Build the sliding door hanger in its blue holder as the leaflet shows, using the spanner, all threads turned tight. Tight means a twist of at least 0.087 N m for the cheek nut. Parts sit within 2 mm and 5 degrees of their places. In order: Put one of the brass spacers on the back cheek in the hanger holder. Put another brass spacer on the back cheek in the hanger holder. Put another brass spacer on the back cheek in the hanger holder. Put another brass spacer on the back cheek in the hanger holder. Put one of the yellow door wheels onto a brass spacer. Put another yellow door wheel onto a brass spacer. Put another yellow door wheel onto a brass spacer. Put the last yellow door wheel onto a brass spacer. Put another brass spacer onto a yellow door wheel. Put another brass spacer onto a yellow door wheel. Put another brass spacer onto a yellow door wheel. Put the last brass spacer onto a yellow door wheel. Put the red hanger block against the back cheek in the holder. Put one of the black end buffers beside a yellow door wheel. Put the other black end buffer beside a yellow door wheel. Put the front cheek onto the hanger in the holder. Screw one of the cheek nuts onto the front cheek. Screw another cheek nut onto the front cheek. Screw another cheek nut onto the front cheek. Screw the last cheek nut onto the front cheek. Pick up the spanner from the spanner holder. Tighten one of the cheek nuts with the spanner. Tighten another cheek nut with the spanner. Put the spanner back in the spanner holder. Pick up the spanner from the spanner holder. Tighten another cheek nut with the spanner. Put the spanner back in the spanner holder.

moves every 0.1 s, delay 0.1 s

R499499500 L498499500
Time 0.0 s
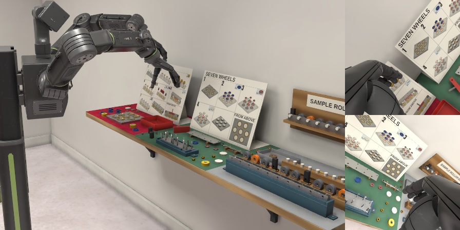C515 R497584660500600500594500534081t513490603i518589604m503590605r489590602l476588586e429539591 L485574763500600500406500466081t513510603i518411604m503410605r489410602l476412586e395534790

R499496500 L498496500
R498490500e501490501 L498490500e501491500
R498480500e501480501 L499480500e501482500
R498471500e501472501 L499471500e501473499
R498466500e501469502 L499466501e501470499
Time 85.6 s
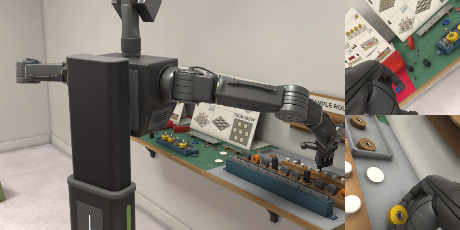C515 R643658617500600500532500595017t512517604i513557605m505536559r491534553l482533548e592575551 L443624717500600500421500438025t513487605i513435605m506464562r492466556l482468550e363572661

R499489499m500500497r500500498l500500498
R499481500
R498474500m500500497r500500498l500500498e500485492
R493467503
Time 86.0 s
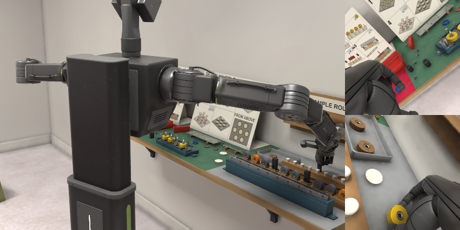C515 R643656617500600500532500595017t513517604i512557606m505537556r492534551l482534546e592574549 L443624717500600500421500438025t513487605i513435605m506464562r492466556l482468550e363572661

R485463507
R470467514m500501498r500501498l500501498
R455473521
R443480527e497495487 Le500500500
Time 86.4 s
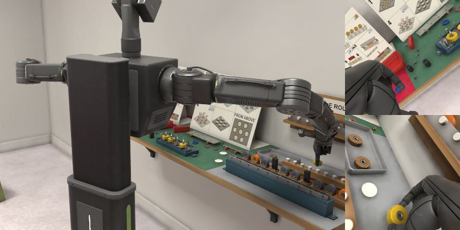C515 R640646619500600500532500595017t513517604i512557606m505537554r492534549l482534544e591569545 L443624717500600500421500438025t513487605i513435605m506464562r492466556l482468550e363572661

R436483531
R433485533r500501499
R432485533
R431486533
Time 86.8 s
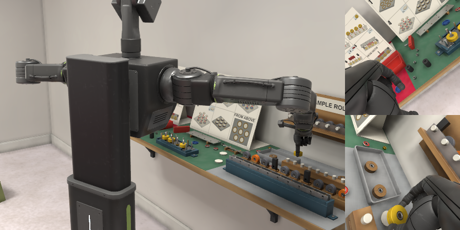C515 R622640628500600500532500595018t513517604i512557606m505538552r492535548l482535543e591567542 L443623717500600500421500438025t513487605i513435605m506464562r492466556l482468550e363572661

R431486533
R431487533
R431486533
R431487533e506494539
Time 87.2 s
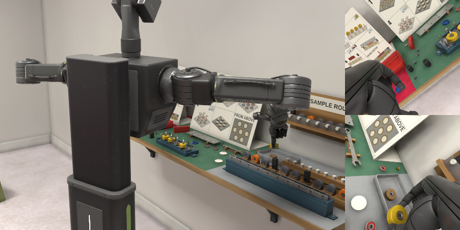C515 R602636639501600500532500595018t513517604i512557606m505538552r492536547l482535543e592566546 L443624717500600500421500438025t513487605i513435605m506464562r492466556l482468550e363572661

R430488533
R431491534
R430496533
R430500533
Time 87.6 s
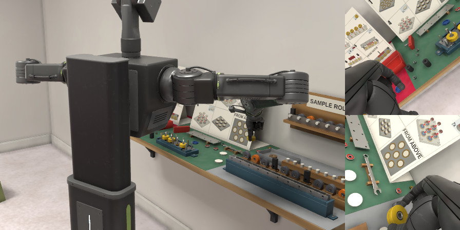C515 R581633650501600500532500595018t513517604i512557606m505538552r492536547l482535543e594565559 L443624717500600500421500438025t513487605i513435605m506464562r492466556l482468550e363572661

R430503533e493505568 L500499499
R430505533e488506571 Le500502500
R430506533e483507572
R430506533e477505573
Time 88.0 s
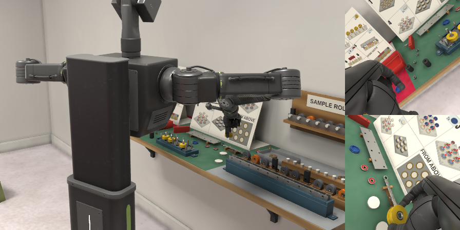C515 R560633660500600500532500595018t513517604i512557606m505538552r492536547l482535543e593566578 L443624717500600500421500438025t513487605i513435605m506464562r492466556l482468550e363572661

R430506533e470506573
R431505533e464506571
R431505532
R432505531e455504563
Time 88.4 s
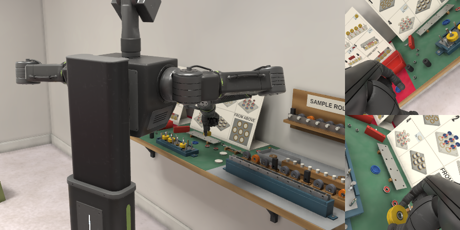C515 R539636671500600500532500595018t513517604i512557606m505538552r492536547l482535543e586568601 L443624717500600500421500438025t513487605i513435605m506464562r492466556l482468550e363573661

R434506530e449500560
R442507527e452501550
R451508522e458503539
R466511514e470509525
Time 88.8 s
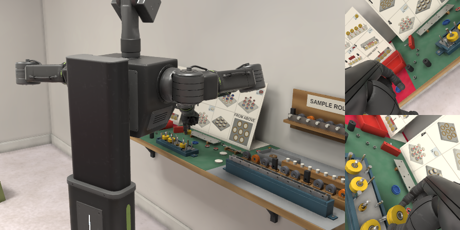C515 R519638682501600500532500595018t513517604i512557606m505538552r492536547l482535543e572569620 L443624717500600500421500438025t513487605i513435605m506464562r492466556l482468550e363573661

R480512508
R491509503
Rt500507499i501493498m500500501
R499502499t500505499i501494499m500500502r500500501l500500501
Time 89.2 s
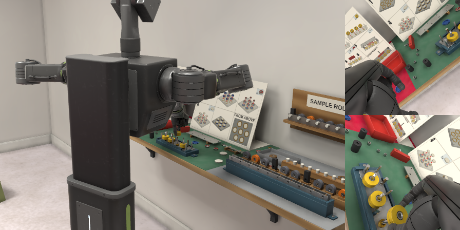C515 R511641686500600500532500595018t513517604i512557606m505538552r492536547l482535543e564571626 L443624717500600500421500438025t513487605i513435605m506464562r492466556l482468550e363572661

Rt500506499m500500503r500500502l501499502
Rr500499503
Rm500499502
hold
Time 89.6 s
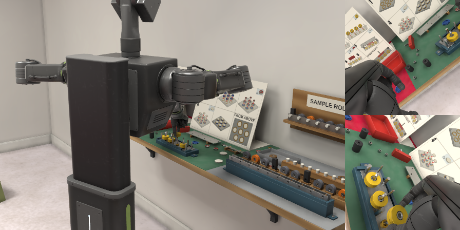C515 R510642686500600500532500595018t512517604i513558606m505537555r492535549l482534545e564572626 L443624717500600500421500438025t513487605i513435605m506464562r492466556l482468550e363572661

hold
hold
R501500498
hold
hold
R501499499
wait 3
R501500498
R501501498501500500500
R501503498
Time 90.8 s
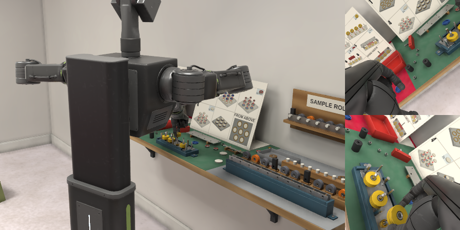C515 R511642686500600500532500595018t512517604i513558606m505536556r492535550l482534545e564572626 L443624717500600500421500438025t513487605i513435605m506464562r492466556l482468550e363572661

R500505498
R500510498
R500514498
R500517498
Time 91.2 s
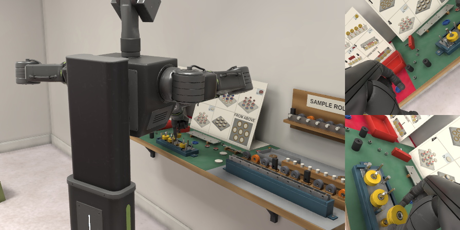C515 R511643686500600501532499595018t512517604i513558606m505536556r492535550l482534545e564573626 L443624717500600500421500438025t513487605i513435605m506464562r492466556l482468550e363572661

R501516498
R501514499
R500512499
R500509499
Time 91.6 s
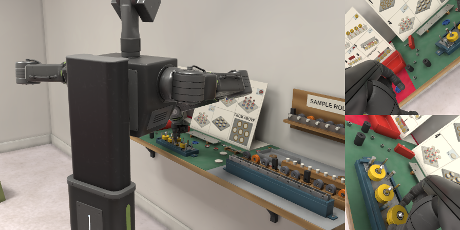C515 R511648686500600501532499595018t512517604i513558606m505536556r492535550l482534545e564577626 L443624717500600500421500438025t513487605i513435605m506464562r492466556l482468550e363572661

hold
hold
hold
hold
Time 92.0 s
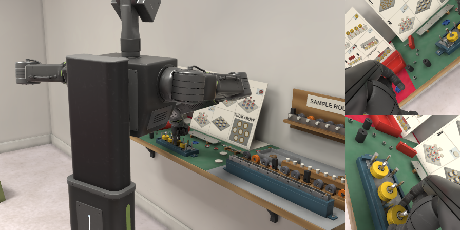C515 R511651686500600501532499595018t512517604i513558606m505536556r492535550l482534545e563578626 L443624717500600500421500438025t513487605i513435605m506464562r492466556l482468550e363572661

Rt501504500i500495499m500500501l500500501
R500498498t500502500i500498500
Rt500499500i500501500m500500499l500500499
R501497499t500499500i500501500m500500499l500500499
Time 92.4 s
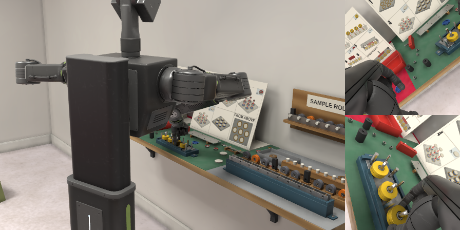C515 R511651686500600501532499595018t512516605i512558606m505536557r492535550l482534546e563578626 L443624717500600500421500438025t513487605i513435605m506464562r492466556l482468550e363572661

R501493499t500498500i500502500
R501487499t500497500i500502500e501490501
R500477499499500500500t500495500i500506500m500500501r500500501l500500501e501483502
R500469499t500498500m500500504r500500502e503477501
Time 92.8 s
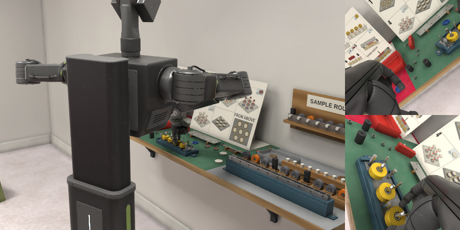C515 R511649686500600501532499595022t512514605i512561606m506536556r492535550l482534545e564577626 L443624717500600500421500438025t513487605i513435605m506464562r492466556l482468550e363572661

R500469499t500501500m500500505l500500501
R500473499t500502500m500500504r500500502l500500501
R500482499m500500503l500500501
Rr500500502l500500501
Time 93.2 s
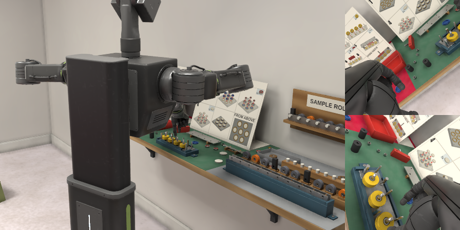C515 R511640686500600500532500595025t512513605i512566606m506536561r492534553l482534546e565571626 L443624717500600500421500438025t513487605i513435605m506464562r492466556l482468550e363573661

R500496498l500500501
Rr500500502l500500501
Rl500500501
Rr500499501l501499503
hold
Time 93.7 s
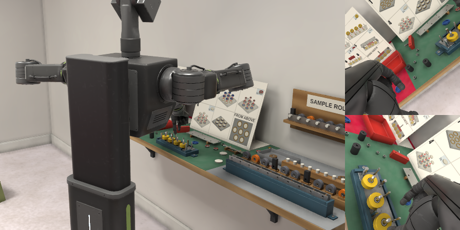C515 R511638686500600500532500595025t512514605i512566606m506536562r492534555l482534548e565570626 L443624717500600500421500438025t513487605i513435605m506464562r492466556l482468550e363573661

Rt500497500i500503500l500500501
Rt500490501i500511500
Rt500482500i500518499
Rt500480499i500519498l500500501
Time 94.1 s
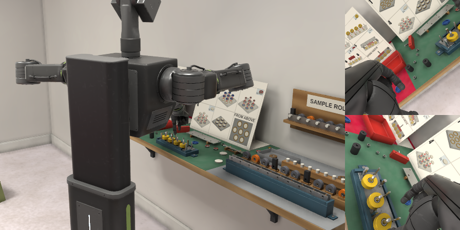C515 R511638686500600500532500595034t512507605i512573606m506536562r492533555l482533549e565570626 L443624717500600500421500438025t513487605i513435605m506464562r492466556l482468550e363573661

Rt500485498
hold
hold
hold
R506498497t500507501i500498501
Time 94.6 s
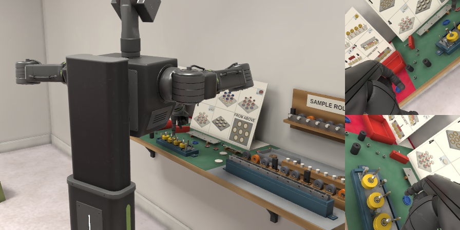C515 R511638686500600500532500595060t512490603i512589604m506536562r492533555l482533550e565570626 L443624717500600500421500438025t513487605i513435605m506464562r492466556l482468550e363573661

R513498495t500510499i500492501
R524497491500501500500t500513494i500489496
R536497487t500513488i500488491
R549498482499502499500t501510488i501489487e531490471
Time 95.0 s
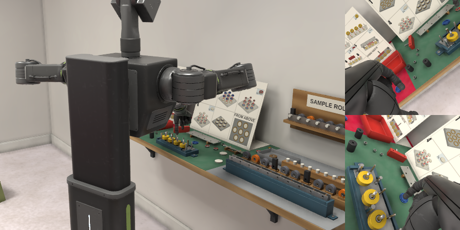C515 R515638684500600500532500595042t512502601i512577603m506536562r492533555l482533550e567569624 L443624717500600500421500438025t513487605i513435605m506464562r492466556l482468550e363573661

R559499479499503498500t501511492i501490490
R567501477499505497500t501511496i501490495
R572503475499506497500t501508499i501490499e535492454
R574504474499506497500t500503500i500495500
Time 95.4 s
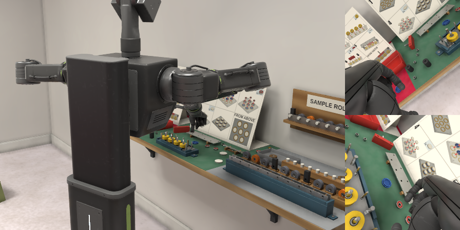C515 R532638678502600499536500593021t514516590i514564591m506536562r492533555l482533550e577567614 L443624717500600500421500438025t513487605i513435605m506464562r492466556l482468550e363573661

R575504474499506497500i500495500
R575504474498506497500i500497500
R576504475498507497500t500501500e522494451
R576505477498507497500t501504500e518494454
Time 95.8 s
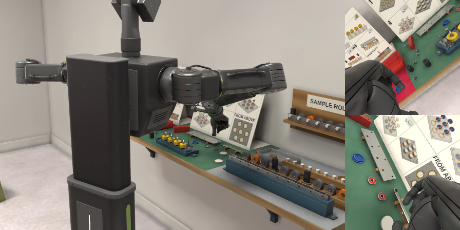C515 R555639670505600498541500591017t513518591i514558591m506536562r492533555l482533550e587566598 L443624717500600500421500438025t513487605i513435605m506464562r492466556l482468550e363572661

R576506480499506497500t500501500i500499500e513495461
R575509492499505496500t501503499i501496499m500500499r500500499l501500498 Le501503501
R573512505t500500499i500499500m500501500r500501500l501500500
R570516521499502497500t500503499i500498499r500500499l500500499
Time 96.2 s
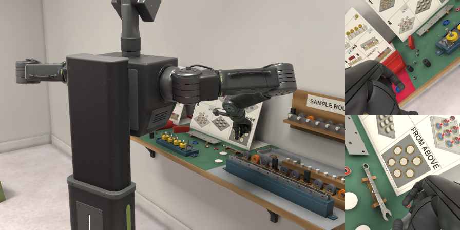C515 R578641665508600496547500588012t514521590i515555591m506536562r492533555l482533550e592564585 L443624717500600500421500438025t513487605i513435605m506464562r492466556l482468550e363572661

R566519533499501497500t500501501i499502501m500500501r500500501l500500501
R561520539499501497500t500501501e488512536
R557520541499501497500e484515541
R550519539e481517543
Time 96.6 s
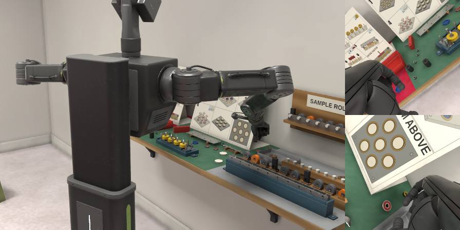C515 R598648674510599493548501588012t514522591i514557592m506536563r492534556l482533550e591567589 L443624717500600500421500438025t513487605i513435605m506464562r492466556l482468550e363573661

R542518537501500498500
R531518533
R522518528
R513517520
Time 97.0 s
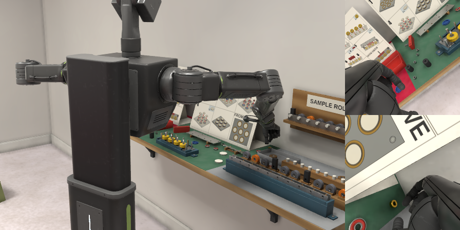C515 R612654685511599493548501588012t514522591i514557592m506536563r492534556l482533550e585572601 L443624717500600500421500438025t513487605i513435605m506464562r492466556l482468550e363573661

R507515512
R503511506
hold
hold
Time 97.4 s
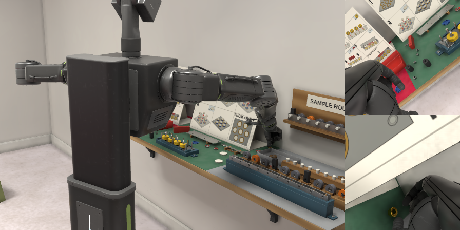C515 R615658689511599493548500588012t514522591i514557592m506536563r492534556l482533550e581578607 L443624717500600500421500438025t513487605i513435605m506464562r492466556l482468550e363573661

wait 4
R499499499
hold
hold
R499504499500500499500
R498509500499500498500
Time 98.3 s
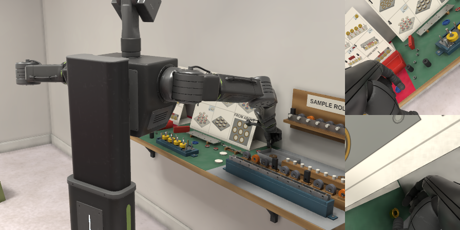C515 R614658689512599494548500588012t514522591i514557592m506536563r492534556l482533550e580579608 L443624717500600500421500438025t513487605i513435605m506464562r492466556l482468550e363573661

R498511500
R499509500
R499506499
hold
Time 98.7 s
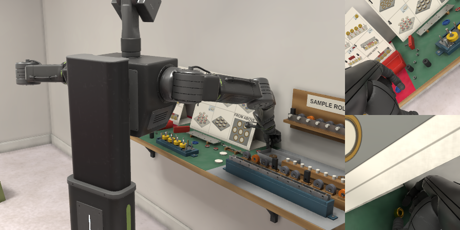C515 R614661690513599493548500588012t514522591i514557592m506536563r492534556l482533550e579581609 L443624717500600500421500438025t513487605i513435605m506464562r492466556l482468550e363573661

hold
hold
Rt501505500i501495500
hold
hold
